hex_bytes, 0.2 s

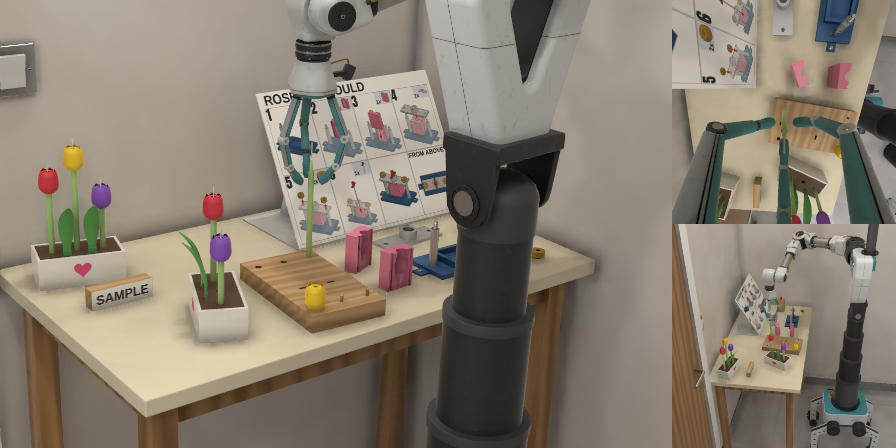R -22 604 1819, 0 100 0, 21 0 -98, 31, tips 0 -22 199, 19 11 200, -19 11 199. Camera 785, 1 36 93, 100 -4 0

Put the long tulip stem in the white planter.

8037FE7F680B81A81CD7780081E7FF7D67E37FF81E7F17FF
